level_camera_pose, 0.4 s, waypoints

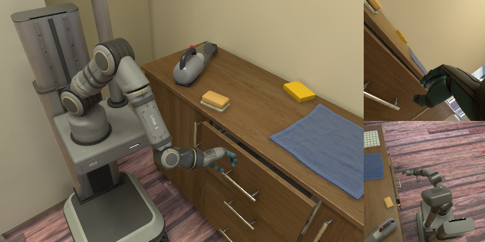R 140 706 605, 55 83 5, 79 -54 28, 27, tips 12 19 104, 18 59 105, 3 59 105. Camera 1534, 0 65 76, 100 1 0
R535676401555583505579446528027t500500500i500500500m500500500

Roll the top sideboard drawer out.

R542700409547588500572461557027t500499500
